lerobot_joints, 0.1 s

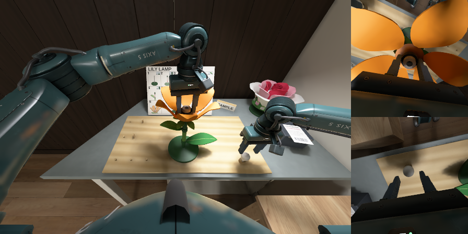R joints 99 69 -110 121 -93 78 -130, 374 -295 97, 0 0 -100, -3 100 0, 52. L joints 99 7 -81 83 -83 101 -94, 438 -38 256, 1 0 -100, -15 99 0, 41. Torso joints 428. Base. Head 0 42. Camera 112 0 513, 74 0 -67, 0 -100 0
{"right_j1.pos": 99.2, "right_j2.pos": 69.4, "right_j3.pos": -110.3, "right_j4.pos": 121.2, "right_j5.pos": -93.4, "right_j6.pos": 78.5, "right_j7.pos": -130.1, "right_grip.pos": 47, "left_j1.pos": 99.0, "left_j2.pos": 6.7, "left_j3.pos": -81.2, "left_j4.pos": 83.0, "left_j5.pos": -82.5, "left_j6.pos": 100.8, "left_j7.pos": -93.5, "left_grip.pos": 38, "t1.pos": 428.1, "forward.pos": 0.0, "left.pos": 0.0, "turn_left.pos": 0.0, "pan.pos": 0.1, "tilt.pos": 42.0}

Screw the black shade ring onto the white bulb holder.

{"right_j1.pos": 99.2, "right_j2.pos": 69.3, "right_j3.pos": -110.3, "right_j4.pos": 121.1, "right_j5.pos": -93.3, "right_j6.pos": 78.5, "right_j7.pos": -130.1, "right_grip.pos": 47, "left_j1.pos": 98.0, "left_j2.pos": 6.6, "left_j3.pos": -80.2, "left_j4.pos": 83.0, "left_j5.pos": -83.6, "left_j6.pos": 101.3, "left_j7.pos": -122.1, "left_grip.pos": 29, "t1.pos": 427.9, "forward.pos": -0.1, "left.pos": 0.1, "turn_left.pos": 0.0, "pan.pos": 0.1, "tilt.pos": 41.9}
